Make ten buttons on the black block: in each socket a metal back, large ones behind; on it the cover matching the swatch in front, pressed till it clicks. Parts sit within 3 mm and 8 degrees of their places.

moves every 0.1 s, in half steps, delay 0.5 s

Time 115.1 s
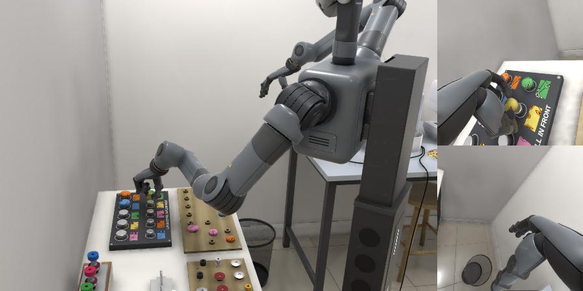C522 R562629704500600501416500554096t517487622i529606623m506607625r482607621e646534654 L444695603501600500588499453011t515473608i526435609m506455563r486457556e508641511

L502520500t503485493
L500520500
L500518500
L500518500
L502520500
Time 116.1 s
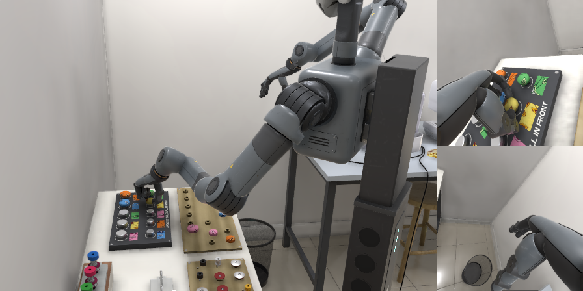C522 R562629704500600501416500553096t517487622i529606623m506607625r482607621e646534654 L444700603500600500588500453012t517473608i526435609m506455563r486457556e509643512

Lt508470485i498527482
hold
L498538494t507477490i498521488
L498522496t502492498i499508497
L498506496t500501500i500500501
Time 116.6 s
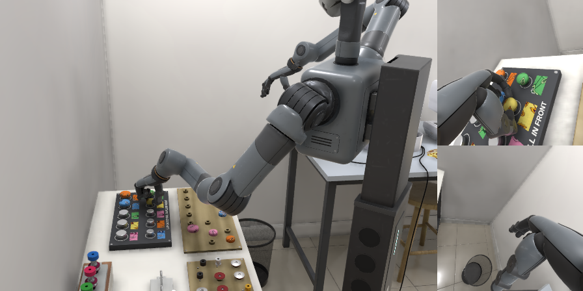C522 R563629703499600501415499553096t517487622i529606623m506607625r482607621e646534654 L445700603499600502588502453012t514473606i526435608m506455563r486457556e510643513

L498502496t500502500i500499500
R496500500 L498502496t500503500i500498500
L500500496i500498500
L500498496t500503500i500498500
L500490498t502508500i501492500m500501504r500501503
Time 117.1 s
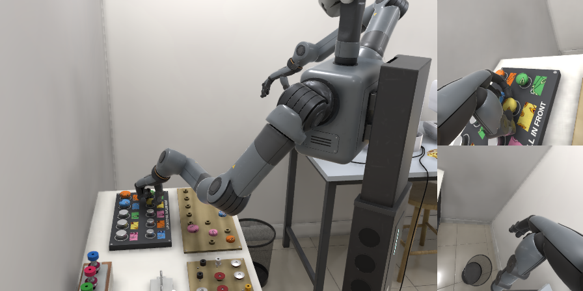C522 R563629704500600501416499554096t517487622i529606623m506607625r482607621e646534654 L445700604500600501588501453011t512473607i526435608m506455563r486457556e510643513

L502480502t504506501m500500506r500501505
L514468508m500500506r500501505
R502500500 L529458517t503502501i500498501m500500506r500501505
L555464528m500501505r500501505e506504502
L577480537m500501504r500501504e514512508
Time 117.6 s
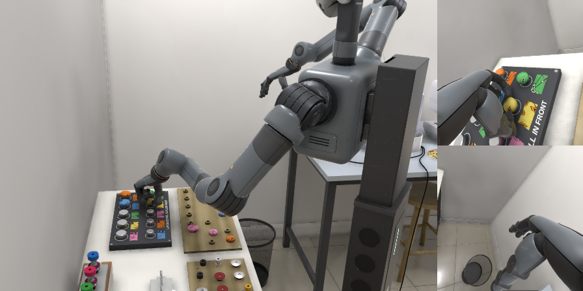C522 R562629704500600501416500554096t517487622i529606623m506607625r482607621e646534654 L445700603500600500588500453016t512476607i526433608m506455563r486457556e510643512

L589492543r500501503e523520515
L590498545e527522523
L590500545m500500501e527520525
L590502545e529518527
L587506543e529516529
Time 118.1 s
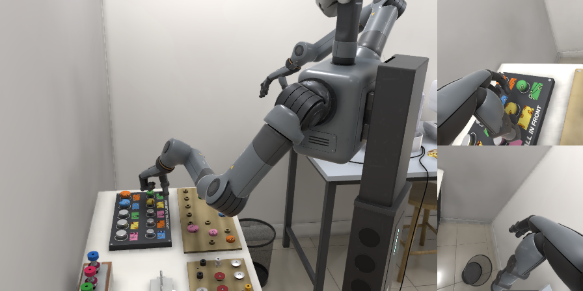C522 R562629704500600501416500553096t517487622i529606623m506607625r482607621e646534654 L451692606500600501588500453026t516483608i527425609m506456572r487459564e510643512

L579510539e527514529
L563520530500500500500e523512523
L545526522
L524526511
L510520504
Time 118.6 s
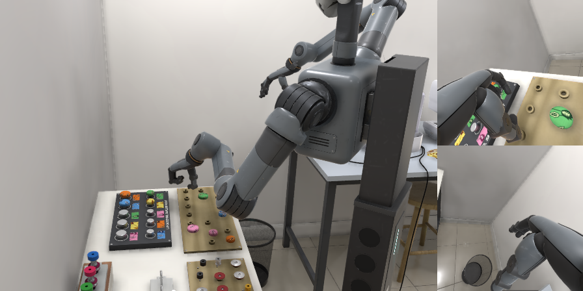C522 R562629704500600501416500554096t517487622i529606623m506607625r482607621e646534654 L475691618500600500588500453026t517483608i527425609m506456575r487460567e517648517

L502512500
hold
hold
hold
L500514500
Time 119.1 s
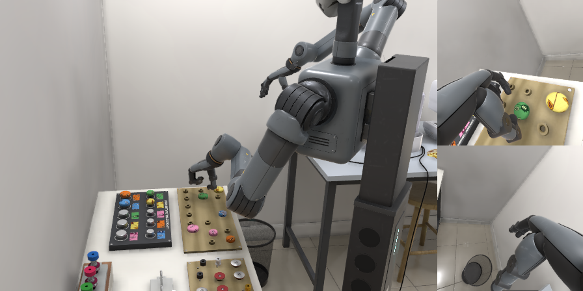C522 R562629704500600501416500554096t517487622i529606623m506607625r482607621e646534654 L490696625500600500588500453026t517483608i527425609m506456575r487460567e523651523

L500528500
L502534500
L500530498t501499500
L500522500t501496499i500504499m500500499r500500499
L500512500t500498500i500501500m500499500r500500501
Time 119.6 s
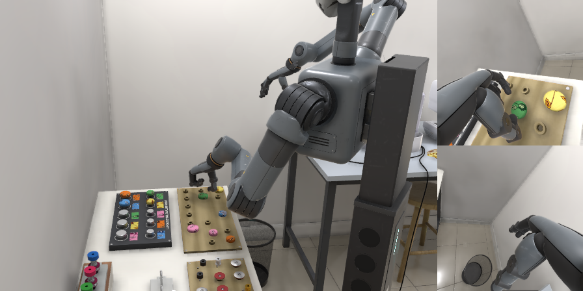C522 R562629704500600501416500554096t517487622i529606623m506607625r482607621e646534654 L490698625500600501588500453026t517483608i527425609m506456575r487460567e523651523

L500506500t500496500i500504499m500500499r500500499
Lt500501500i500499500m500500501r500500501
Lt500501500
Lt500499500i500502500
Lt500496500i500505500
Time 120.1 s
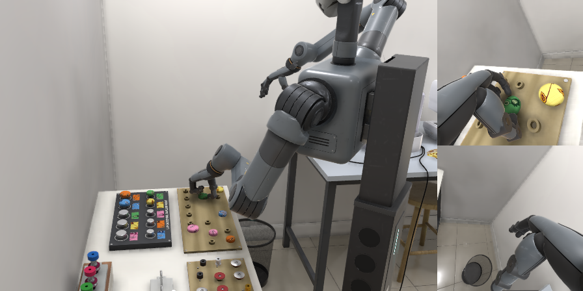C522 R562629704500600501416500554096t517487622i529606623m506607625r482607621e646534654 L490705625500600500588500453023t518481607i526427609m506456574r487460566e525652523

Lt500496500
Lt500499500i500500501
Lt501497499i500503499m500500499r500500499
Lm500500498r500500498
L500498500t500496499i499505498m500500497r500500497
L500490500
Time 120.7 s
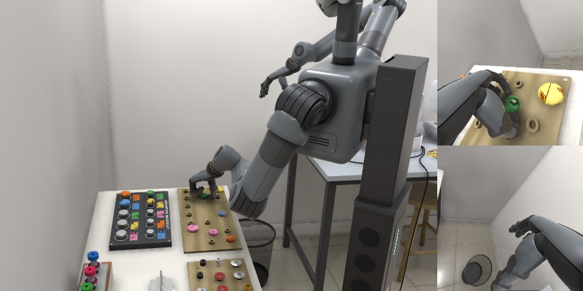C522 R562629704500600501416500554096t517487622i529606623m506607625r482607621e646534654 L490706625500600500588500453020t517479608i526429609m506456575r487460567e525652523

L500476498
L494456496t501495499m500500499r500500499
L482440489i500505498m500500499e480492489
L457444472e471488477
L430458455t501493498i499507497m500500499r500499499e469484465
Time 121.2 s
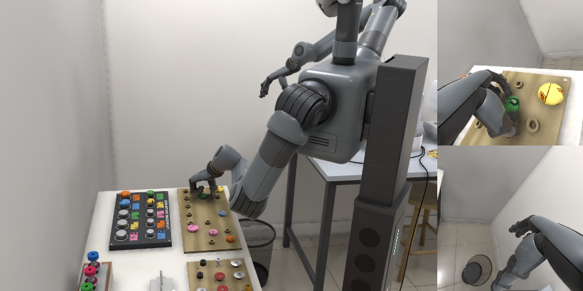C522 R562629704500600501416500554096t517487622i529606623m506607625r482607621e646534654 L490705625500600500588500453018t517478607i526431609m506456573r487460565e525652523

L414476445e471482459
L410490443e473480459
L410500443t501491498i499509497m500500499r500500499e473480459
L410500443
L408500443t502490497i499510496m500500498r500500499
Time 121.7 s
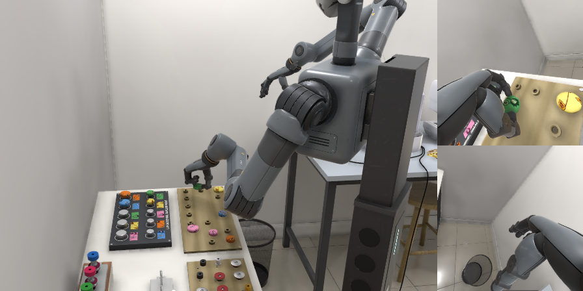C522 R562629704500600501416500554096t517487622i529606623m506607625r482607621e646534654 L482692620500600501588500453018t517478608i526431609m506456571r487459563e520650518

L408500441
L410500441t502488496i499511495r500500499
L410498443
L412500445t503487496i499513495m500500499r500500499e473472481
L416502447
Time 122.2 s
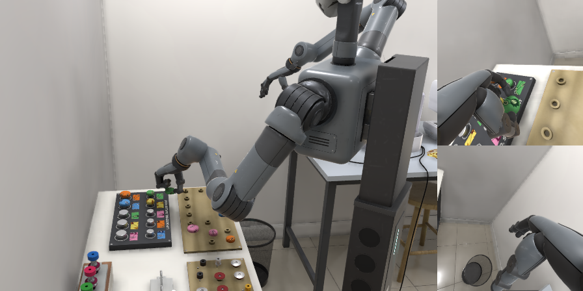C522 R562629704500600501416500553096t517487622i529606623m506607625r482607621e646534654 L460691606501600500588500453018t516478608i526431609m506456570r487459562e514645510

L430506455t503486495i499514494r500500499
L445510466
L469514479t503484495i499515493m500500499
L484512487
L494508496t504483494i499516492r500499499
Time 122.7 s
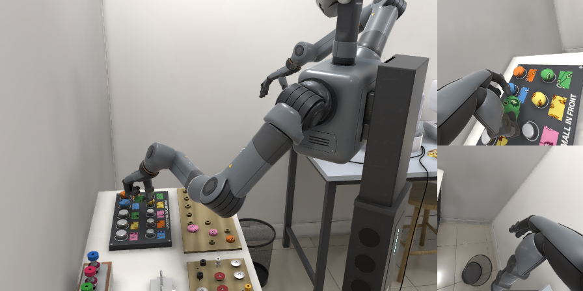C522 R562629704500600501416500554096t517487622i529606623m506607625r482607621e646534654 L433692589501600500588500453018t516478608i526431609m506456568r487459561e506637503

hold
L500500500t504482493i499517491m500500499
hold
L500502500t503481493i498518491r500500499
L500510500t504480492i499519490
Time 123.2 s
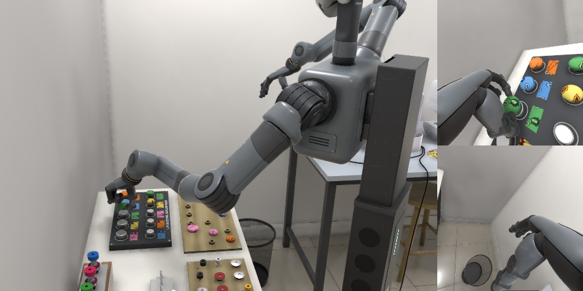C522 R562629704500600501416500554096t517487622i529606623m506607625r482607621e646534654 L425694584500600501588500453017t516477608i526431609m506456567r487459560e504636503

L500520500
L500522500t504479492r500500501
L502520500i498520489
L500518500t504478491
L500518498t505477491i498521488
L500520498
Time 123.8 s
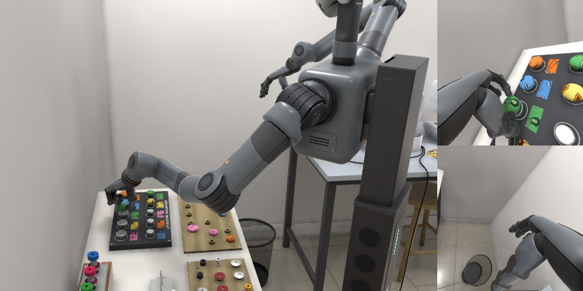C522 R562629704500600501416500554096t517487622i529606623m506607625r482607621e646534654 L424697584500600501588500453017t516477608i526431609m506456566r487458558e504636504

L500530498t505476490i498522487r500500499
L500538498
L500544498
hold
Lt505474491i498524488m500499499
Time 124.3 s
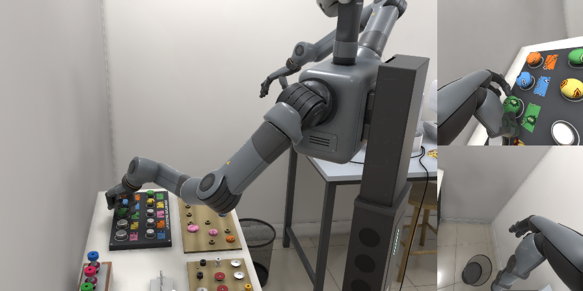C522 R562629704500600501416499554096t517487622i529606623m506607625r482607621e646534654 L425700584500600501588501453017t516477608i526431609m506456566r487458559e505637505

L500542496
hold
L500540496t504479494i499520491
L500522496t501493499i499507498
L500506496t500501500i500500501
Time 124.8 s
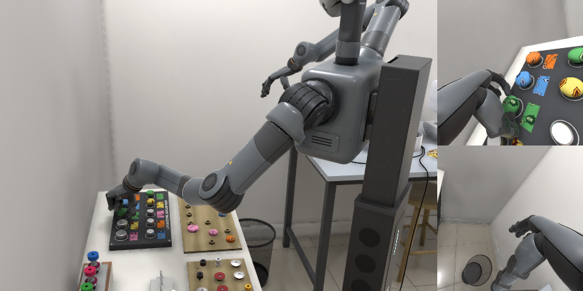C522 R563629703499600501415499553096t517487622i529606623m506607625r482607621e646534654 L425700584499600502588502453018t515478606i526430608m506456566r487458559e505638506

L500502498t500502500i500499500
Lt500503500i500498500
R500498498 L500500496i500498500
L500498498i500498500
L500490498i500499500
L502478500t503498501i500501501m500501510r500502508
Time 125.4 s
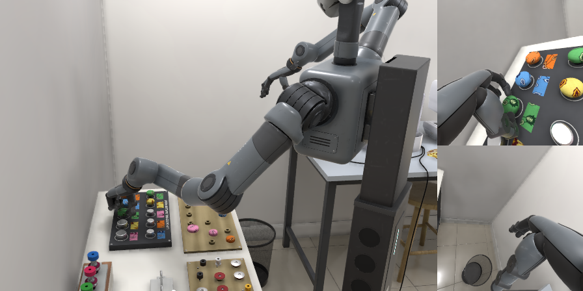C522 R562630704500600501416500554096t517487622i529606623m506607625r482607621e646534654 L425700584500600501588501453018t515478607i526431608m506455565r487458559e505637505

L518464495500496500500i500502500m500501509
R502500500 L538456489500494500500t502492499i499508497m500500505r500501504e511496462
L569466480500490500500t501499500i500502499m500500502r500500502e528504449
L591482477500488500500i500498501e544514446
R502500500 L603494474500486500500t500503501
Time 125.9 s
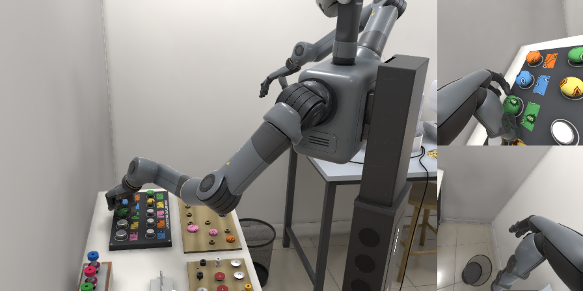C522 R562629704500600501416500554096t517487622i529606623m506607625r482607621e646534654 L425699584500600501588500453023t515481607i526428608m506455566r487458559e505637504

L605498472500486498500
L605502472500486498500
L605502472500486500500
L605502472498486500500e563508462
L605502472498486498500e561504464
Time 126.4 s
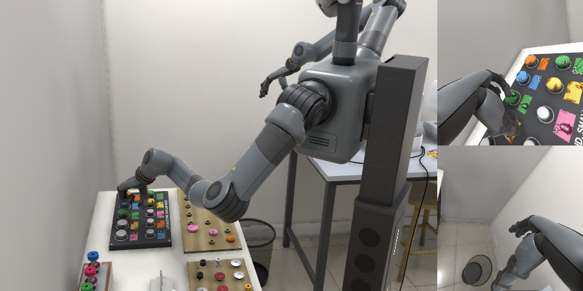C522 R562629704500600501415500553096t517487622i529606623m506607625r482607621e646534654 L438691580500600501591501459017t518477607i526431608m506456574r487460566e511638494

L605504472500486498500e565504468
L605504472500486498500e569502470
L601506472498486498500e569500474
L595510475498486500500e565498478
L577520481500486500500e555500486
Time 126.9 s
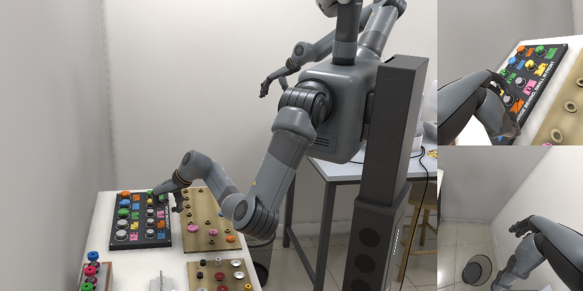C522 R562629704500600501416500554096t517487622i529606623m506607625r482607621e646534654 L466691572499600501596501471019t517478608i526429609m506456575r487460567e528642482

L557528486500486498500e542502494
L530528491500490498500
L512522496500492500500
L504514498
hold
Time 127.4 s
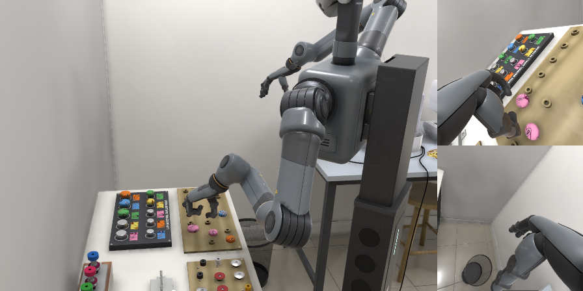C522 R562629704500600501416500554096t517487622i529606623m506607625r482607621e646534654 L493692565500600501599500484019t517479608i526429609m506456575r487460567e546642474

hold
hold
L498514504
L498528506498500498500
L498534504
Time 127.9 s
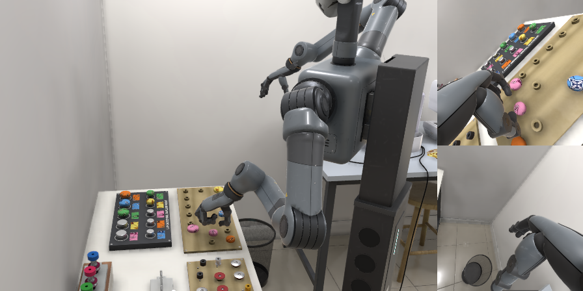C522 R562629704500600501416500554096t517487622i529606623m506607625r482607621e646534654 L501698562500600501600500493019t517479608i526429609m506456575r487460567e553643474

L498530502t500498500i500502500
L500522500t500496499i500504499r500500499
L500514500t500498500i500501500r500500501
Lt500496499i500504499m500500499r500500499
Lt500501501i500499501m500500501r500500501
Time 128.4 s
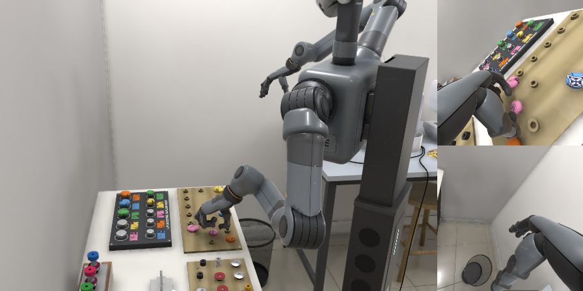C522 R562629704500600501416500554096t517487622i529606623m506607625r482607621e646534654 L501702563501600500600499493019t517479608i526429609m506456575r487460567e553644475

Lt500499500i500502500
Lt500497500i500504500m500500501
Lt500496500
Lt499500500i500500501
Lt501492497i500507497m500500498r500500498
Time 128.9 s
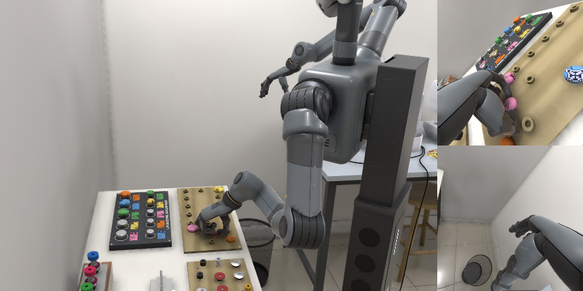C522 R562629704500600501416500554096t517487622i529606623m506607625r482607621e646534654 L501706563501600500600499493014t518475607i526433608m506456574r487460566e553645476

Lt502484493i499514492m500500497r500500497
Lt503478490i498520488m500500497r500500497
L500490500m500500497r500500497
L500474500t505481492i499518490m500500497r500500497
L492452504t506486494i499514493m500500497r500500497e490496496
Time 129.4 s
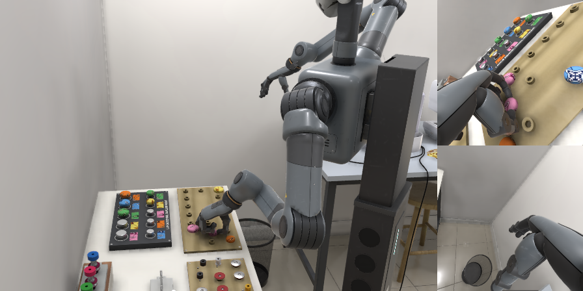C522 R562629704500600501416500554096t517487622i529606623m506607625r482607621e646534654 L501706563501600500600499493012t517474608i526434609m506456575r487460567e553645476

L476436509t505490496i499510495m500500497r500500497e478500503
L445442524m500500497r500500497e461512523
L419460535500500500500m500500497e444522542
L400480542m500500497r500499498e436522554
L396494544e434518558
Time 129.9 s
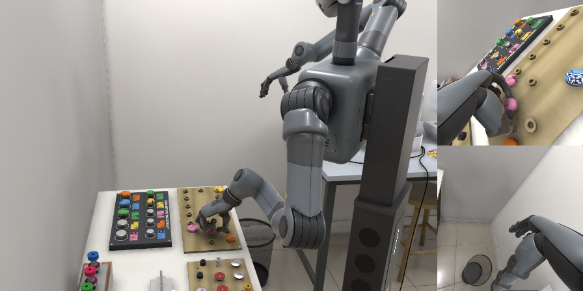C522 R562629704500600501416500554096t517487622i529606623m506607625r482607621e646534654 L501702563501600500600499493011t514473608i526435609m506456570r487460562e553644476

L396498544t503488495i499511495m500499498r500499498e432510560
L396498544t504485494i499513494m500499498r500499499e434504560
L398500542t504483492i499515492r500499499e436500558
L402502541t505481491i499517490r500499499e440496556
L417506535t505479490i499519489e452492548
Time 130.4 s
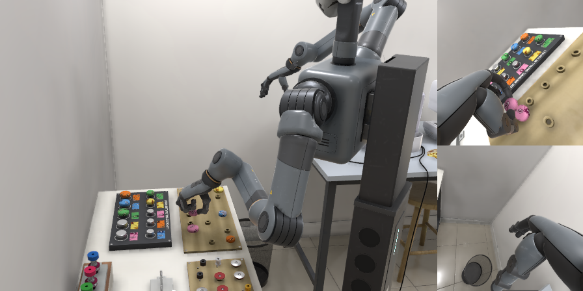C522 R562629704500600501416500554096t517487622i529606623m506607625r482607621e646534654 L482691571501600500600499493011t516473608i526435609m506456566r487459558e542648484

L435510528t505477488i498521487
L459514517
L480514509
L494510502t507479490i499520489
Lt506483492i499516491m500499499r500499499
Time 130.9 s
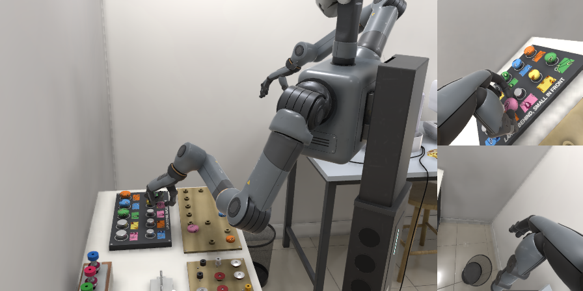C522 R562629704500600501416500554096t517487622i529606623m506607625r482607621e646534654 L453692584501600500600499493011t516473608i526435609m506455563r486458556e521648503

Lt506488494i499512494m500499498
L500500500t505489495i499510495m500500499
L500502500t504487494i499512494r500500501
L500510502t504485494i499514493m500500501
L500518502t503485493m500500501
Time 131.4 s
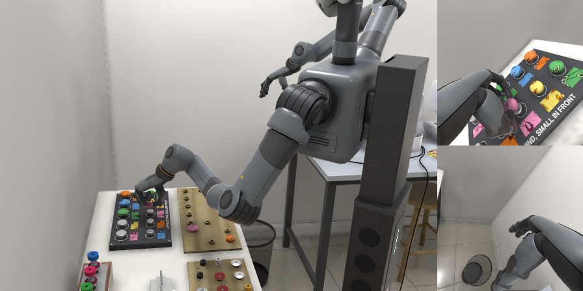C522 R562629704500600501416500554096t517487622i529606623m506607625r482607621e646534654 L447695587501600500600499493011t515473608i526435609m506455563r486457556e518647507

L500520502
L500520500
L500518500
L500516500
L500520500
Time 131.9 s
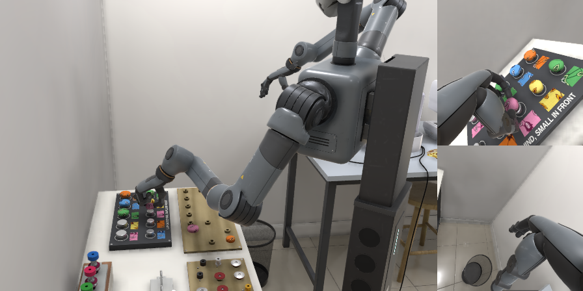C522 R562629704500600501416500554096t517487622i529606623m506607625r482607621e646534654 L447697587501600500600499493012t517473608i526435609m506455563r486457556e519648507

L500528498500500500500t505481492i499517491
L500536498t505479491i498520489
L500544498t504476489i498522487
Lt505473487i498524485
Lt506471486i498526483
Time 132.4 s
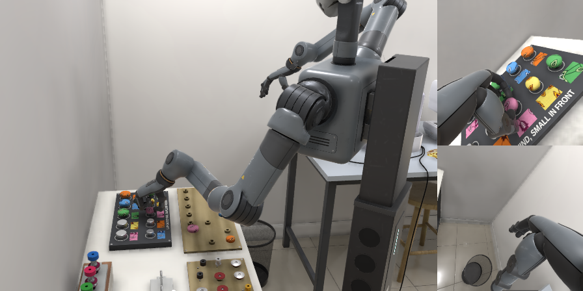C522 R562629704500600501416499553096t517487622i529606623m506607625r482607621e646534654 L447700587500600501600500493012t517473608i526435609m506455563r486457556e519648508

Lt508470485i498527482
hold
L498536494t507477490i498521488
L498520494t502492498i499508497
L500506494t500501500i500500501
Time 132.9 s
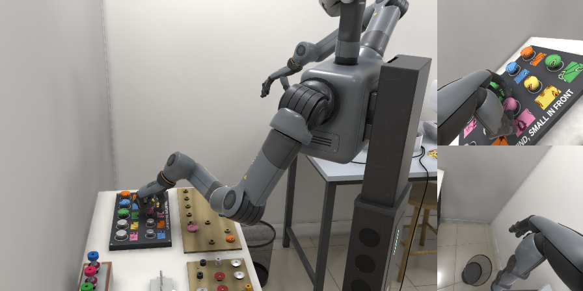C522 R563629704500600501415499553096t517487622i529606623m506607625r482607621e646534654 L447701587499600502600502493012t513473606i526435608m506455563r486457556e520648508

L498502496t500502500i500499500
R496498498 L498502494t500503500i500498500
hold
Lt500502500i500498500
L500490500t502508501i501492501m500501504r500501503
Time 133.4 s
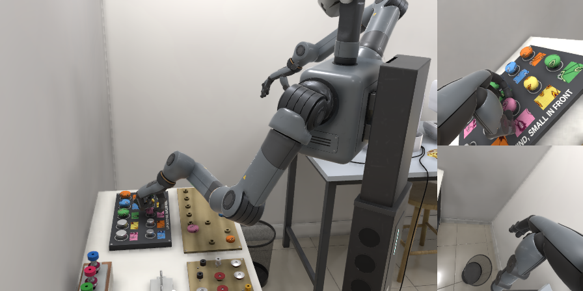C522 R563629704500600501416499554096t517487622i529606623m506607625r482607621e646534654 L447701588500600501600500493011t512472607i526435608m506455563r486457556e520648508

R500502502 L502478504t504507501m500500506r500501505e492496496
L514464512m500500506r500501505e492496498
L529456525500502500500t503502500m500500506r500501505
L550464546i500499500m500500505r500501505
L568480562500504500500m500501504r500501504
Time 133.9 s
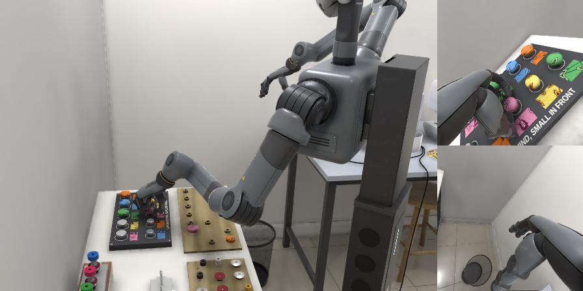C522 R562629704500600501416500554096t517487622i529606623m506607625r482607621e646534654 L447701587500600500600500493016t512476606i526432608m506455563r486457556e520648508

L578492571500504500500m500501503r500501503
L578498571500504500500
L578502569500504500500m500500501e514510545
L580502569e514506547
L580500571500504500500
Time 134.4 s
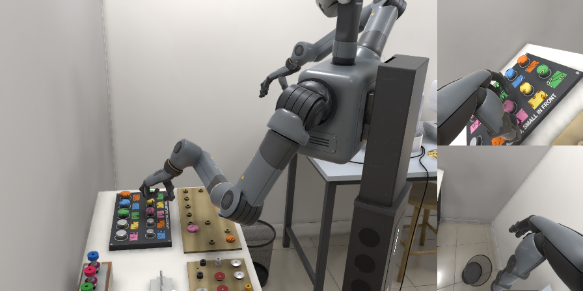C522 R562629704500600501416500553096t517487622i529606623m506607625r482607621e646534654 L455692594500600501600500492026t517483607i527425609m506456573r487459565e520649509

L580500571
L578500571500504498500e494494550
L578500571500504498500e470482549
L574506565500504500500e484484551
L570510561e512492554
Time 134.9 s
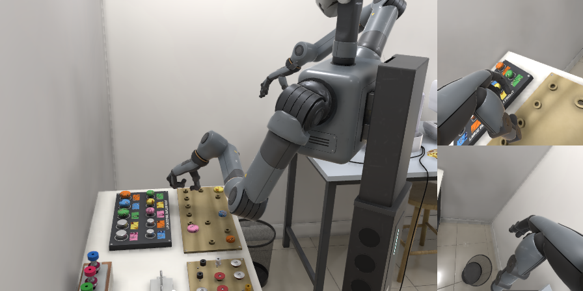C522 R562629704500600501416500554096t517487622i529606623m506607625r482607621e646534654 L476691613500600501599500489026t517483607i527425609m506456575r487460567e524652521

L556516550500504500500
L541524537
L523526521500504498500
L510522508
hold
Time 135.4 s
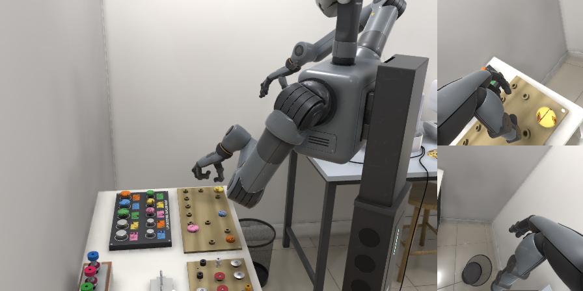C522 R562629704500600501416500554096t517487622i529606623m506607625r482607621e646534654 L497692631500600500599500485026t517483607i527425609m506456575r487460567e524650535

L500504498502500500500
hold
hold
L500514500
L500528500
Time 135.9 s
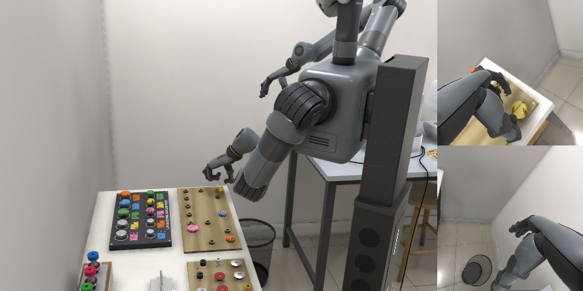C522 R562629704500600501416500554096t517487622i529606623m506607625r482607621e646534654 L505698638500600500598500483026t517483607i527425609m506456575r487460567e528649543

L500534500
L500530500t501498501i500502500
L500522500t501496500i500504499m500500499r500500499
L500512500t500498500i500501500m500499500r500501500
L500506500m500499500r500500501
